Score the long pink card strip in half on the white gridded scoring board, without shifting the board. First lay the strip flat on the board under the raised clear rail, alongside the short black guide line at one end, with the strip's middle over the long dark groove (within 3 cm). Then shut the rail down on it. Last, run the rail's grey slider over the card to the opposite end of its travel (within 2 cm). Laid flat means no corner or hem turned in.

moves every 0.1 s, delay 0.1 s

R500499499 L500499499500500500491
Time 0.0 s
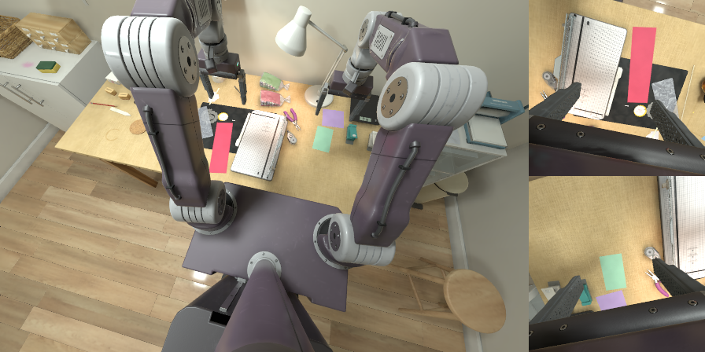C568 R563630359500600500403500523110e556549297 L467622371500600500403500523110e463542308

L497505500500499500500
L492515501500498500500
L486528503500496500500
L480540505500494500500
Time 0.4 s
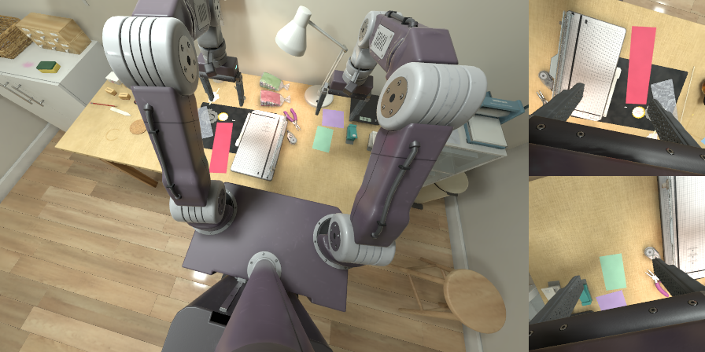C568 R563630359500600500403500523110e556549297 L465626372500600500402500521101e462543309

L476548506500493500500
L473553507501493500500
L473556507501493500500
L475558506501493501500
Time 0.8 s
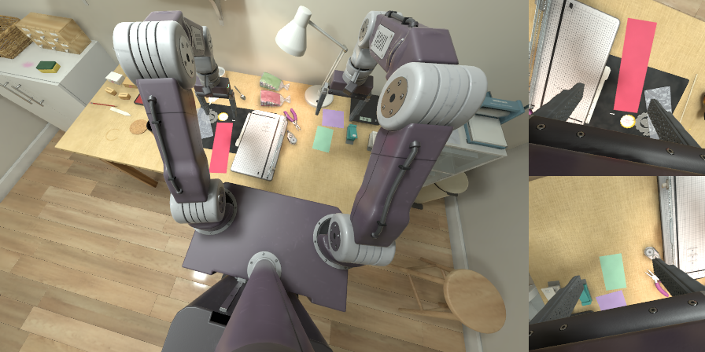C568 R563630359500600500403500523110e556549297 L454648375501600499401501511101e459548317

L478559505501495501500
L482559504501496501500
L487556504
L491552502
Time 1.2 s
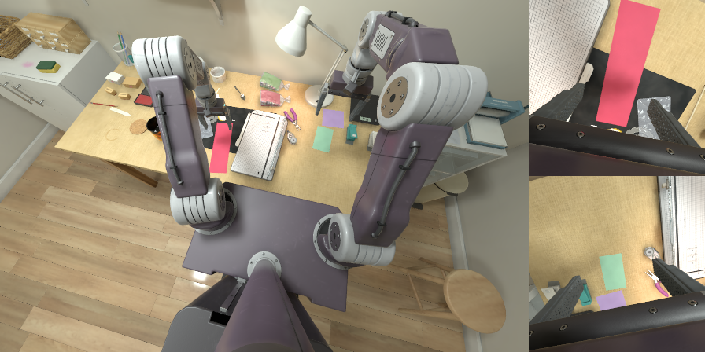C568 R563630359500600500403500523110e557549297 L446673377500600499400500504101e453560329

L494542501
L496530501
L498517500
L500506499
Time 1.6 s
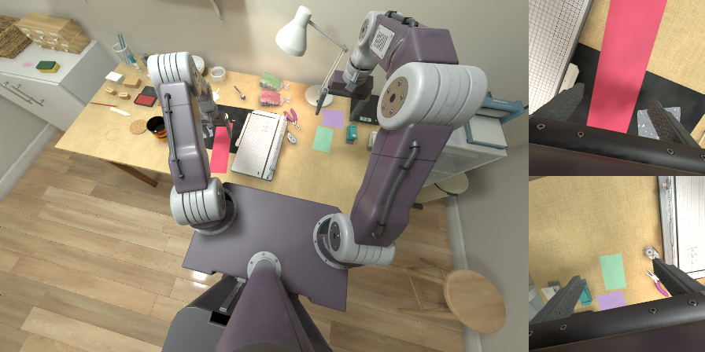C568 R563630359500600500403500523110e557549297 L443690378500600499400500504101e450572337

hold
L501499499
hold
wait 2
L500498499
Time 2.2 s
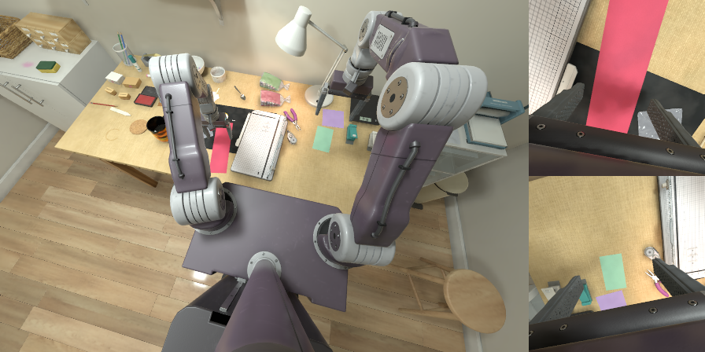C568 R563630359500600500403500523110e557549297 L443691378500600500400500504101e450573337

hold
hold
L500500499
L500508499
L500517498
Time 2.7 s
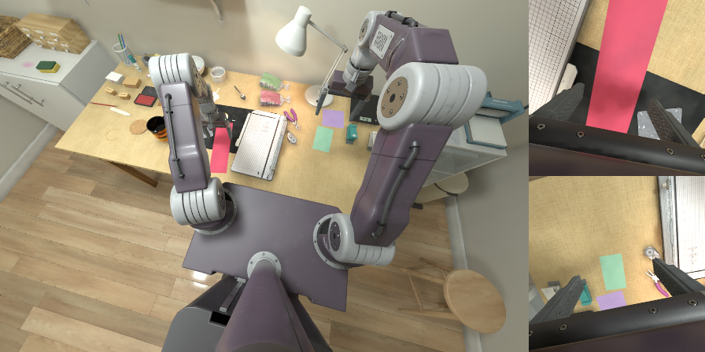C568 R563630359500600500403500523110e556549297 L443691378500600500400500504101e450573337

L500522498
L501522498500499499500
L501517499
L500511499
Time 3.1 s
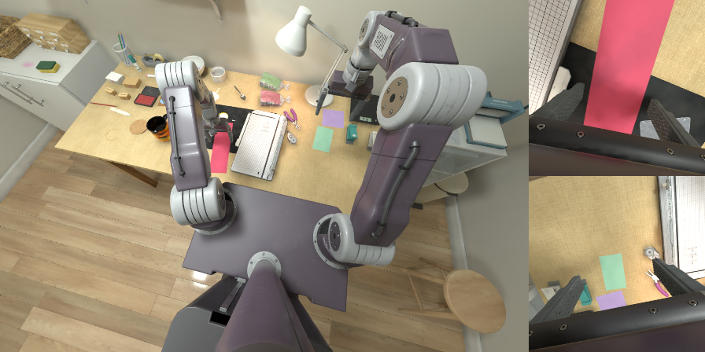C568 R563630359500600500403500523110e557549297 L443700377500600500400500503101e449580340

hold
hold
L501500499
hold
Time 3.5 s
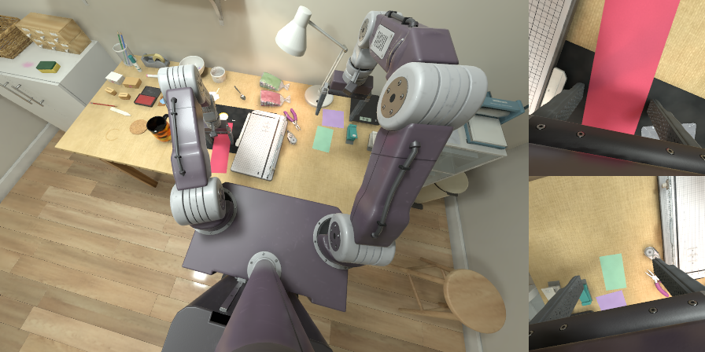C568 R563630359500600500403500523110e556549297 L443703378500600500400500503101e449582341

hold
hold
L500499499500500500478
hold
hold
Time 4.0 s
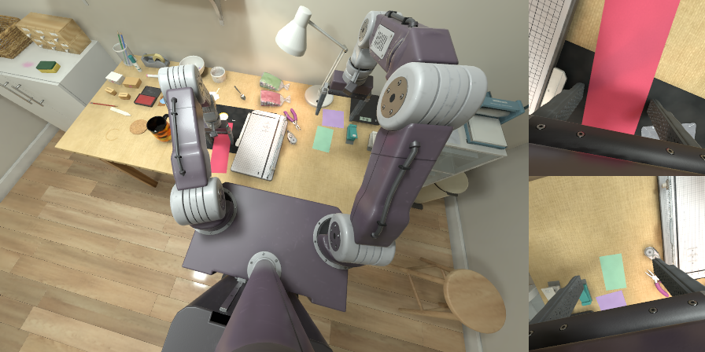C568 R563630359500600500403500523110e557549297 L443703377500600500400500503101e449582341

hold
L501499499
hold
L501499499500500500497
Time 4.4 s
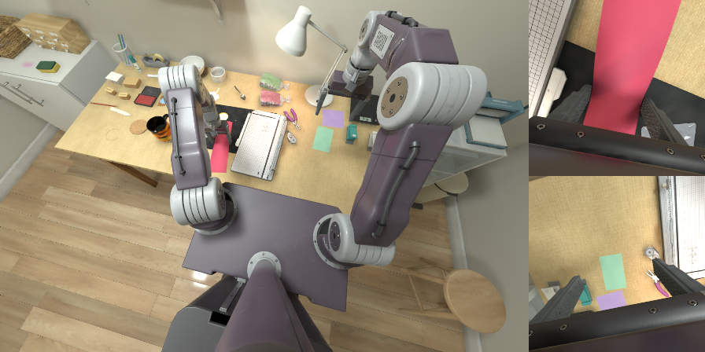C568 R563630359500600500403500523110e557549297 L443703377500600500400500503080e449582341

L500499499500500500490
L500497499
L500488499501500500509
L501478499
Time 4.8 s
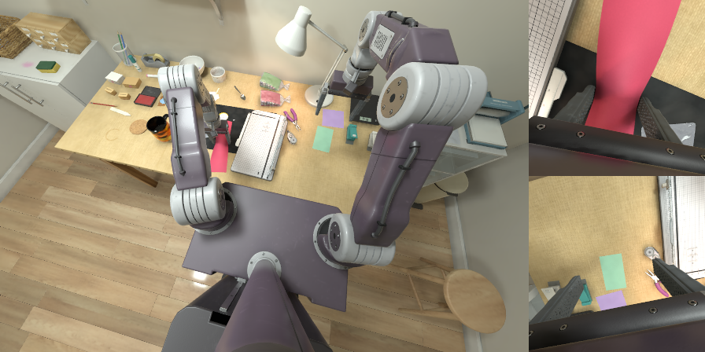C568 R563630359500600500403500523110e557549297 L443702377500600500400500503070e449582341

L503473499500495500500
L505475498500489500500
L508484498500483500500
L511494498500478500500
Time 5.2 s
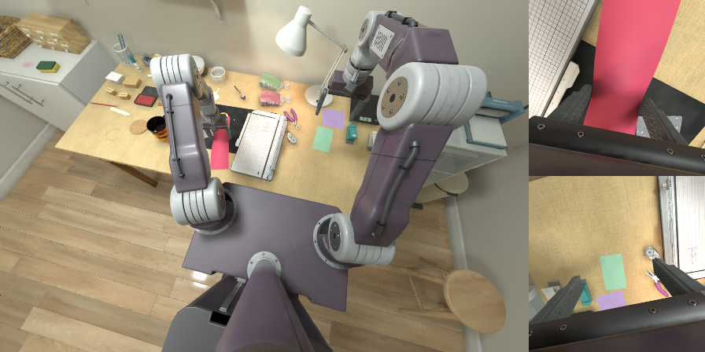C568 R563630359500600500403500523110e556549297 L444692377500600501400500492079e450574338

L512499498500476500500
L512499498500475500500
L512498498500475500500
L512498498501475501500
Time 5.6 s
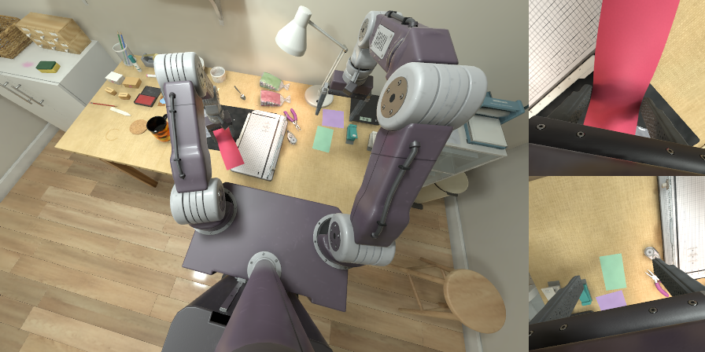C568 R563630359500600500403500523110e556549297 L449691377500600501410500457079e454572337

L511499498501475501500
L512499497500475500500
L512499497500475500500
L511499497501476500500
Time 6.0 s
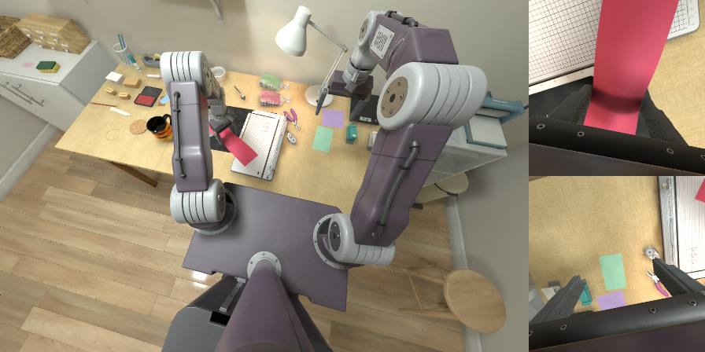C568 R563630359500600500403500523110e556549297 L454691376498600501431499427079e457572337

L511499498501476500500
L512498498501476500500
L516500497501478501500
L519503495501482501500
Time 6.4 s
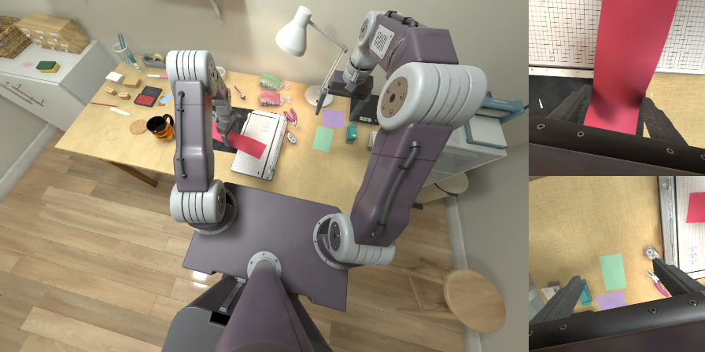C568 R563630359500600500403500523110e556549297 L459691375497600501461500408079e461571337

L519507494500489501500
L516511495500496501500
L510514497
L504514498501500501500
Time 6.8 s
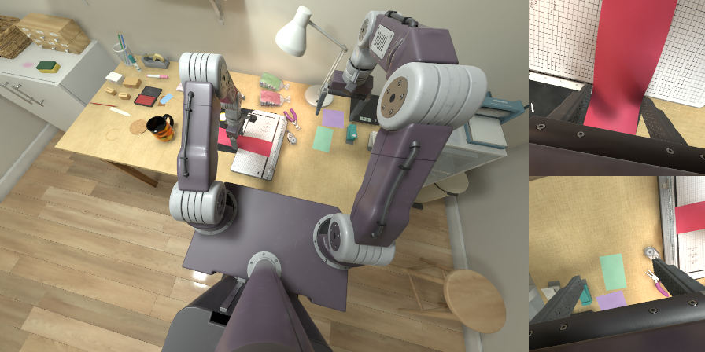C568 R563630359500600500403500523110e556549297 L467695374495600501474500403079e466573338

L500509498
L500502499
hold
hold
L508499497500501500506
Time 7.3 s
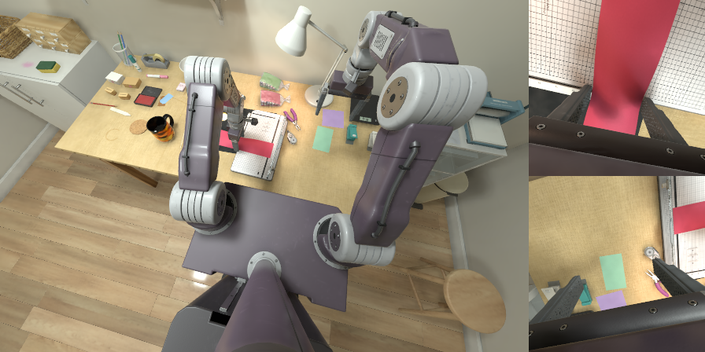C568 R563630359500600500403500523110e556549297 L467698374494600502474500403079e467576339

L516499494499500499500
L517500493499497495500
L513500494498494492500
L512499499498491492500
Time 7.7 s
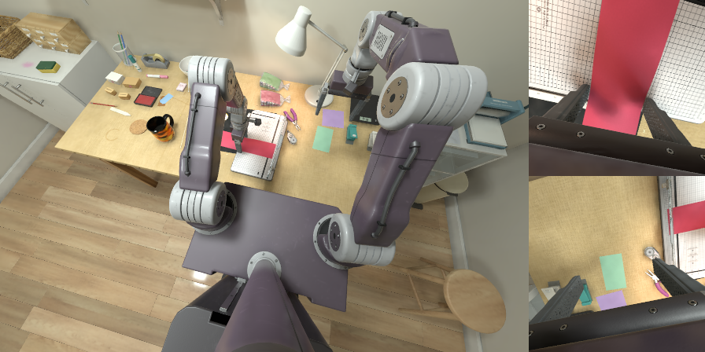C568 R563630359500600500403500523110e556549297 L472698372497600501475500403085e469575339

L514498505499488493500
L515499508500486495500
L517499508500485496500
L519499504500485498500
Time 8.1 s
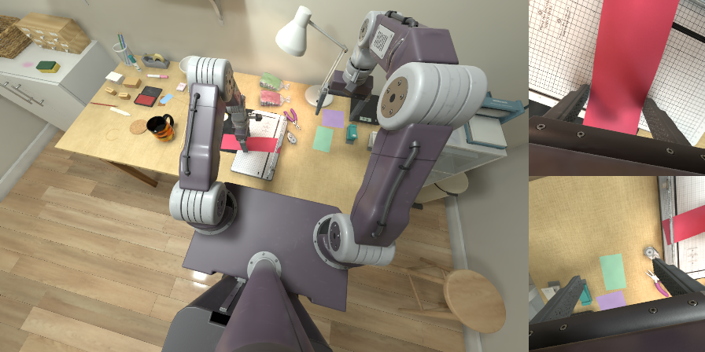C568 R563630359500600500403500523110e557549297 L478698373507600499492500400085e469576339

L521498500500485499500
L521499497501488499500
L521499496501492500500
L519499495500495500500
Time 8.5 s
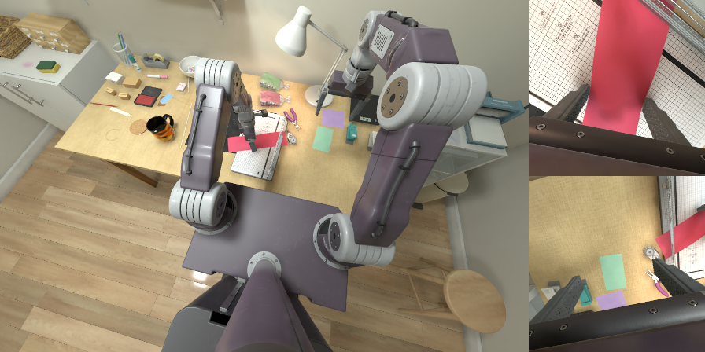C568 R563630359500600500403500523110e556549297 L486698374509600501513500401085e473577339

L517499496500497500515
L510499497
hold
L500499499
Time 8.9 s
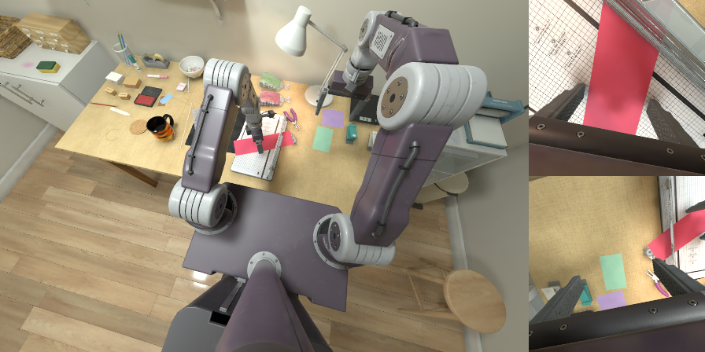C568 R563630359500600500403500523110e556549297 L493698373508600502518500402100e478577338

L500497499500501499500
L500489499500505500500
L499482499501511501460
L498484498502519502460
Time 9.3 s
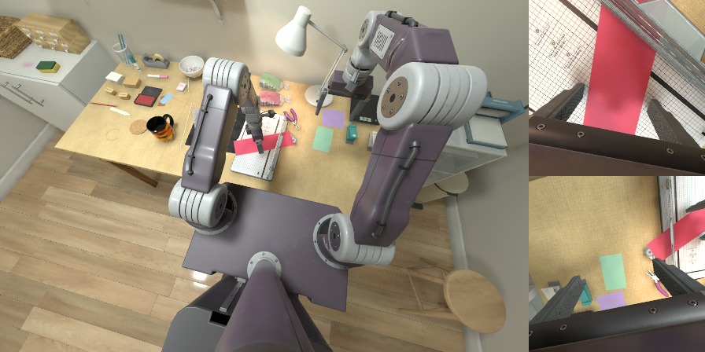C568 R563630359500600500403500523110e556549297 L493696373509600501515500401100e478575337

L496491497502527503460
L495496496502532504460
L495498497503535504470
L495499497503535504500
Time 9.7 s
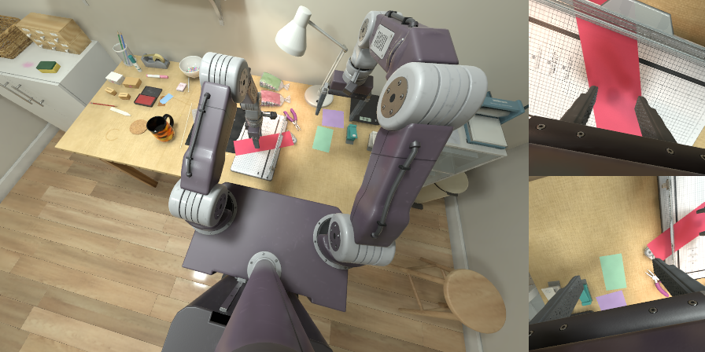C568 R563630359500600500403500523110e556549297 L492692372505600502478503402053e478572335

L495499496503535504500
L495499496503536504500
L495499496503536504500
L495499497503535504500
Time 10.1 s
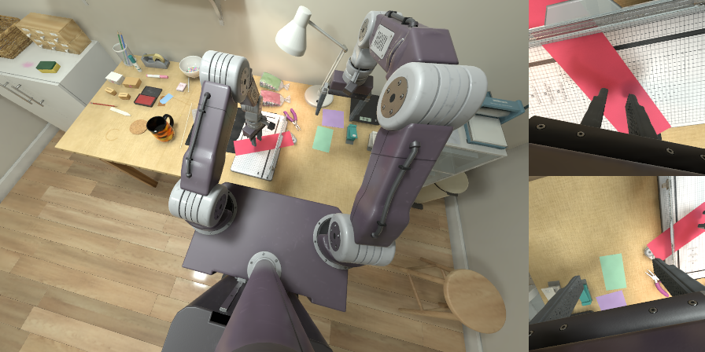C568 R563630359500600500403500523110e556549297 L490692371501600505432504427030e479570334

L495499497502534504500
L496499497502531504500
L497499498502526503500
L498499499501515502500
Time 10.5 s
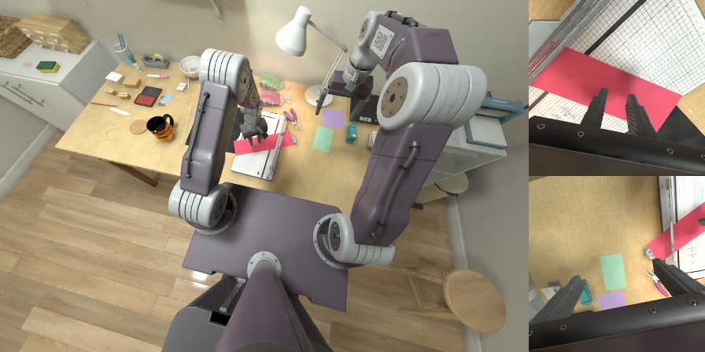C568 R563630359500600500403500523110e556549297 L488692370499600509403501474030e479568333

L499499499
hold
L500499499
L500500499
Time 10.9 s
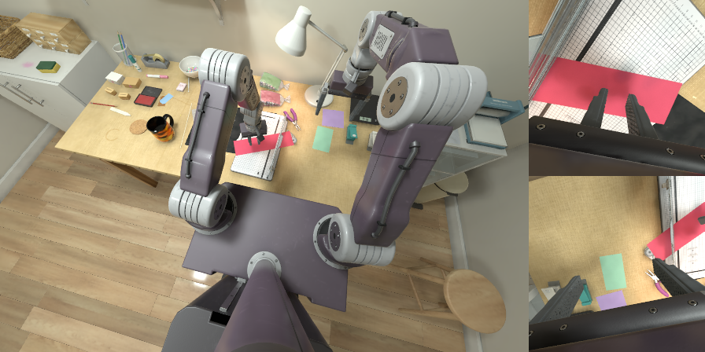C568 R563630359500600500403500523110e556549297 L487692370498600509402500482030e479568333

L498508499501499500500
L497517498501498500500
L497517498500498500500
L499512500
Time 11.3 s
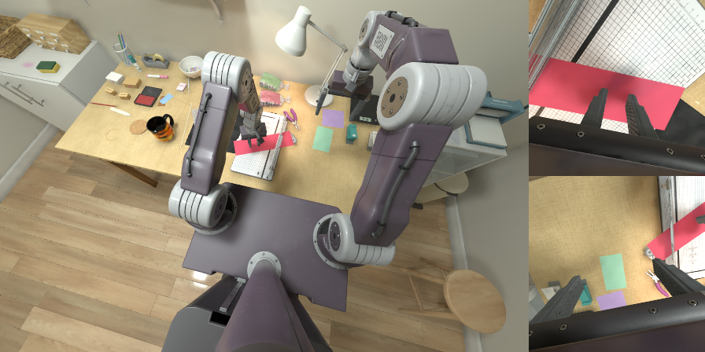C568 R563630359500600500403500523110e556549297 L487696369498599510402500481030e479571334

L502506503500501500500
L505502508501504500500
L507501513501506500500
L509501517500507500500
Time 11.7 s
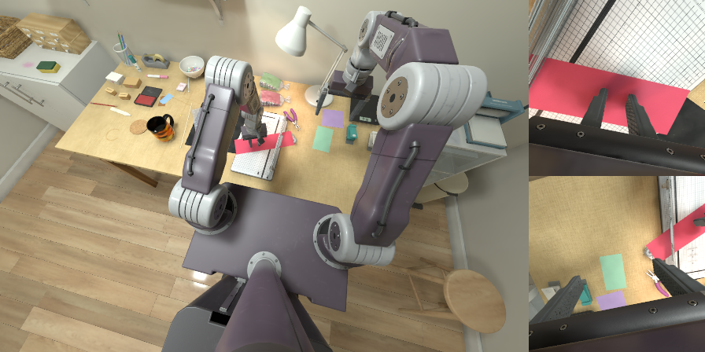C568 R563630359500600500403500523110e556549297 L488699372498599510401500484030e480574336

L510501520500508500500
L512501522500509500500
L513501524500510500500
L513501525501510500500
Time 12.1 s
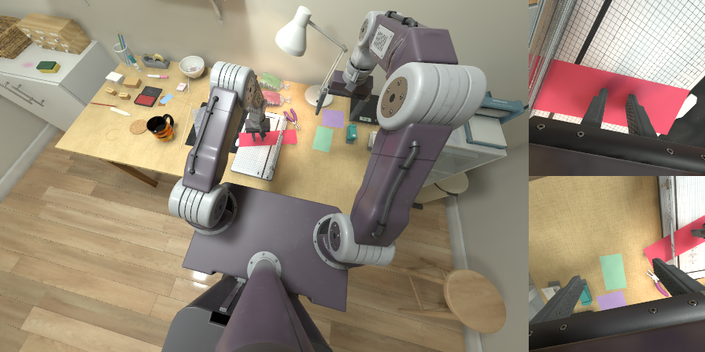C568 R563630359500600500403500523110e556550297 L492699381499600510400500496030e481579338

L513500525501511500500
L514501525501511500500
L514501525501510499500
L513501523500509500500
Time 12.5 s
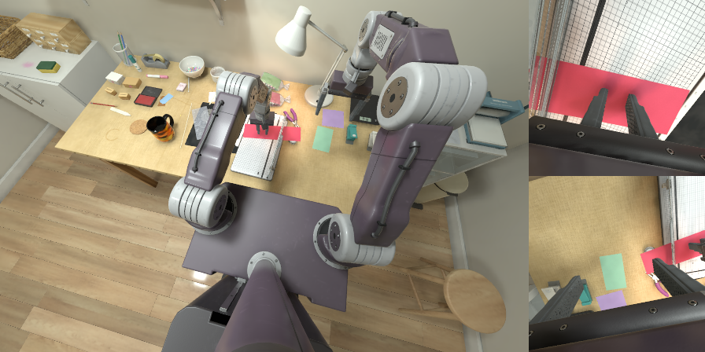C568 R563630359500600500403500523110e556549297 L498699392501600510401500511030e482586340

L511500521500509500500
L510500518501508500500
L508500515501506499500
L506500511501505500500
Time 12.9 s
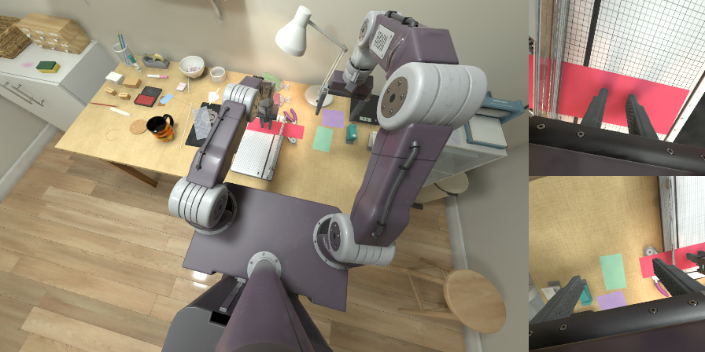C568 R563630359500600500403500523110e556549297 L503699400502600509403500523030e484597342

L503500506
hold
hold
hold
L500488497
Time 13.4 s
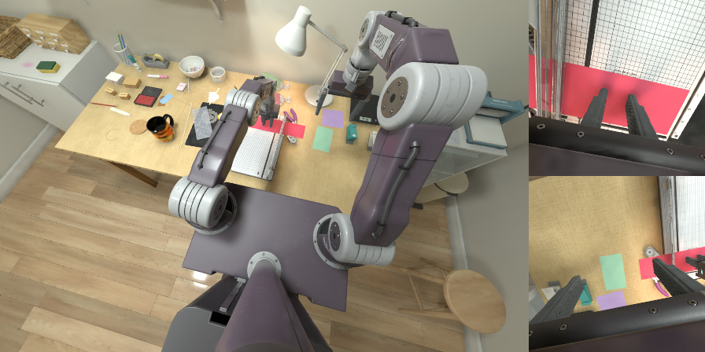C568 R563630359500600500403500523110e556549297 L504699403502599510404500526030e484602342

L500476492
L500468478
L500468462
L502470449
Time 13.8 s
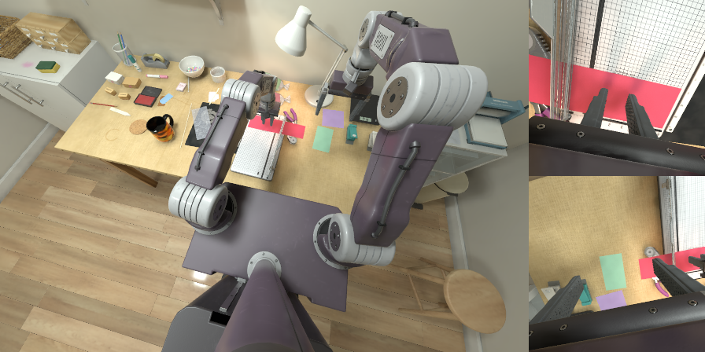C568 R563630359500600500403500523110e556549296 L504691398502599510404500526030e484589340

L504473442499500500500
L506479438497500500500
L508486438496500501500
L510494439494500501500
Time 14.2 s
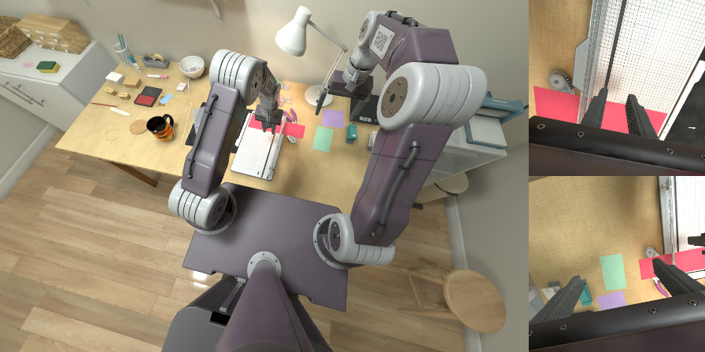C568 R563630359500600500403500523110e556549297 L506680376503599510404500526030e485566329

L512501442493500502500
L511509451494500502500
L508516463495500501500
L501523479
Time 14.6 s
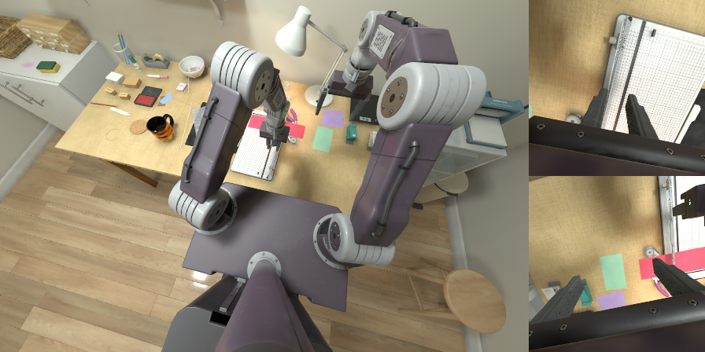C568 R563630359500600500403500523110e556550297 L510680353500600503404499526030e490559320

L494526494
L484518503
L475507506
L472504506
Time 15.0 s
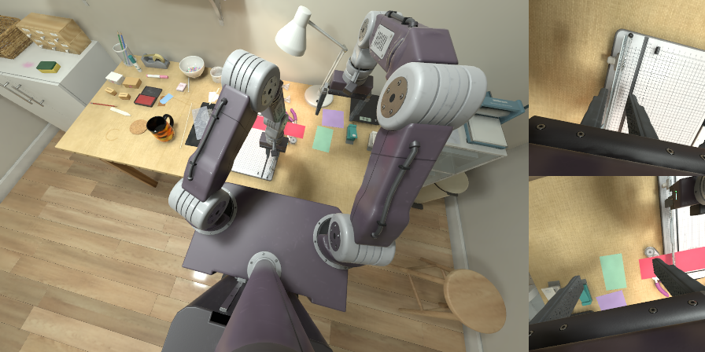C568 R563630359500600500403500523110e556549297 L508689348500600500404500526030e492564323

L475508505
L481512504
L487515503
L493515502
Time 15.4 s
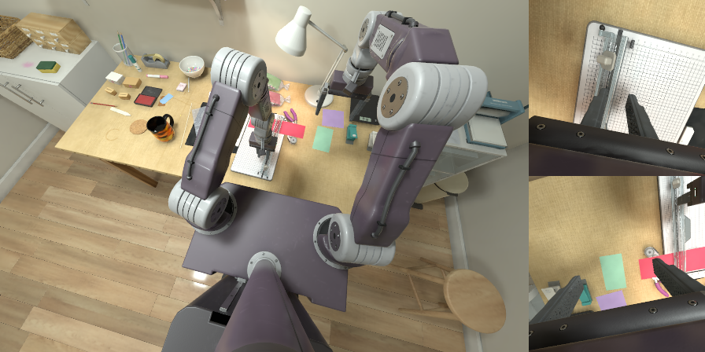C568 R563630359500600500403500523110e556549297 L498693351500600500404500526030e487566328

L498513500
L500507499
hold
hold
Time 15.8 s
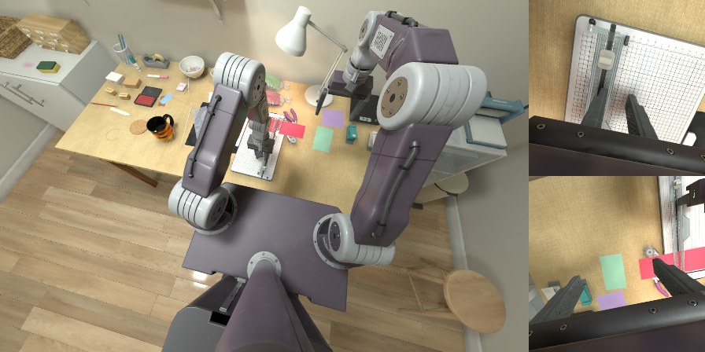C568 R563630359500600500403500523110e556549297 L496698352500600500404500527030e487570331

hold
L503496495
L507490490
L511490484
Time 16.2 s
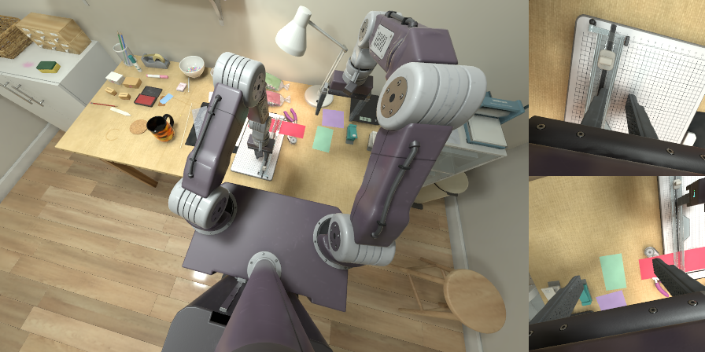C568 R563630359500600500403500523110e556550297 L497697351500600500404500526030e487569330

L512495479
L506500477
L500502479
L496502481
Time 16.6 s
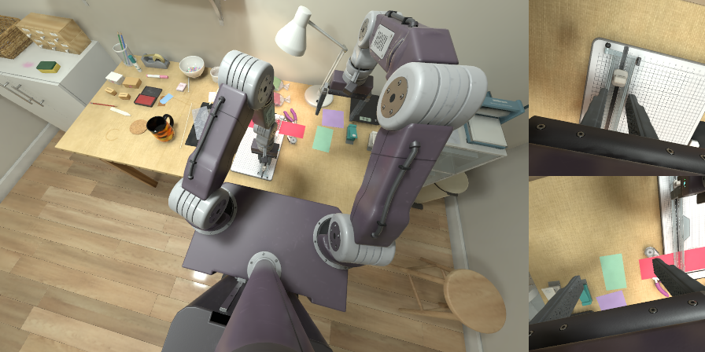C568 R563630359500600500403500523110e556549297 L500695343500600501404500527030e491566326

L495501484
L497500490
L499500496
hold
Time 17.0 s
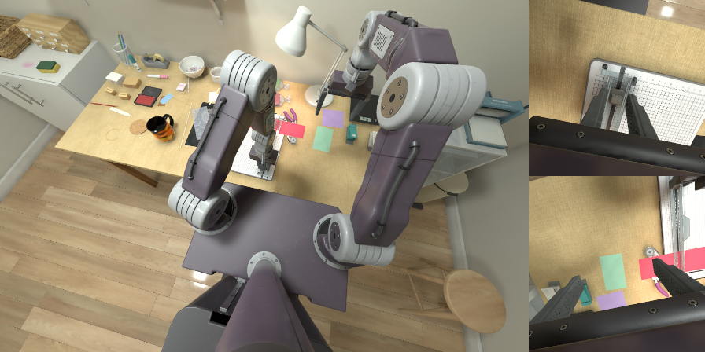C568 R563630359500600500403500523110e556549297 L499696337500600501404500526030e492565325

L500500499500500500483
hold
hold
L499499499
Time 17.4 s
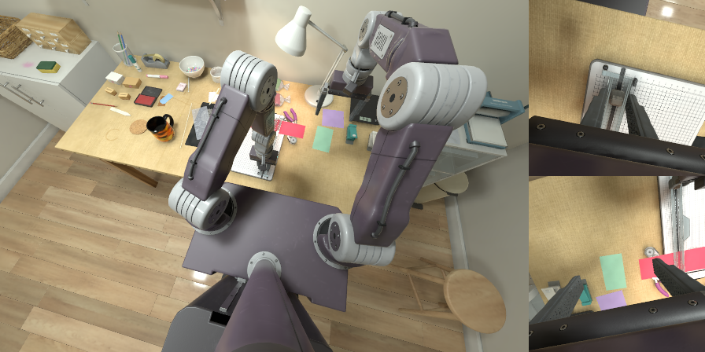C568 R563630359500600500403500523110e556549297 L499696337500600500404500526023e492565325

hold
hold
L499499499500500500494
L501499506
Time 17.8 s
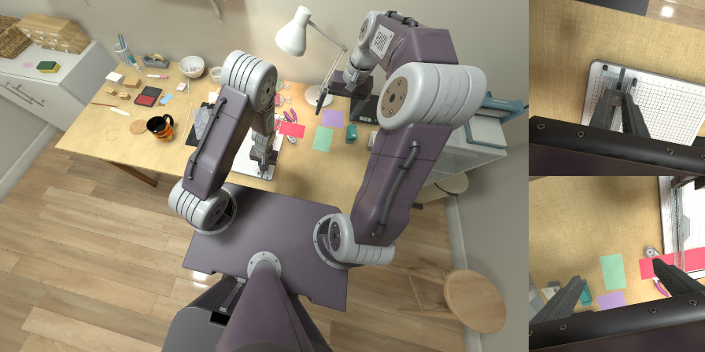C568 R563630359500600500403500523110e556549297 L499696337500600500404500527017e492565325

L504499517
L508499529
L510499538
L512499543
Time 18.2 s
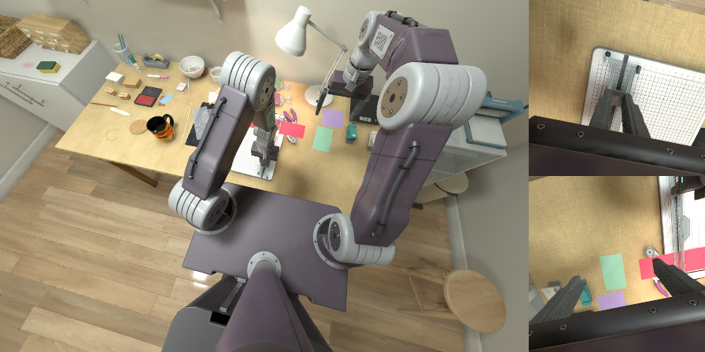C568 R563630359500600500403500523110e556549297 L501696343500600499404500527017e491567327

L512499544
L512500544
L512500544
L512500543
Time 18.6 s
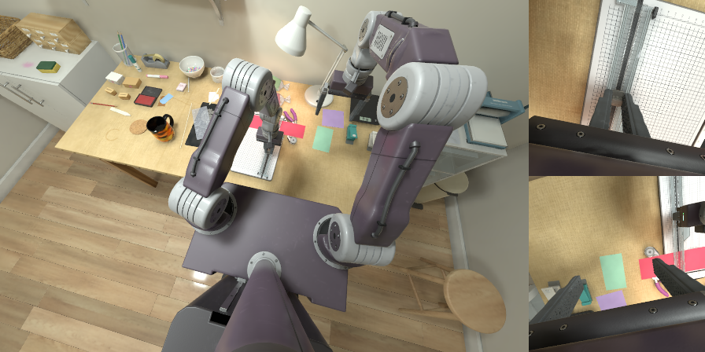C568 R563630359500600500403500523110e556549297 L506696362500600499404500527017e490574332

L512500544
L512499545504500499500
L512499546508500498500
L512499544510500497500
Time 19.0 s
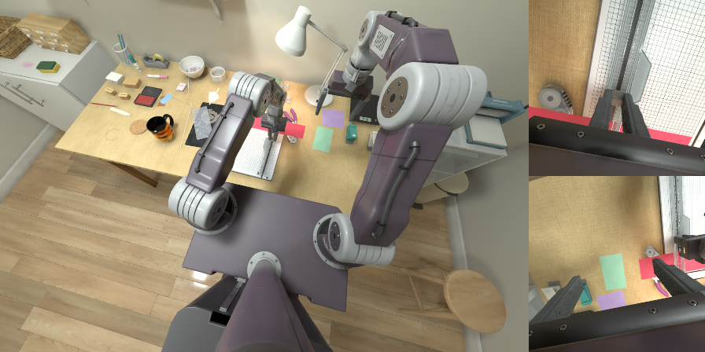C568 R563630359500600500403500523110e556549297 L511696381500600500404500527017e490586337

L511498540511500496500
L510498536512500496500
L509498532511500497500
L508498529510500497500
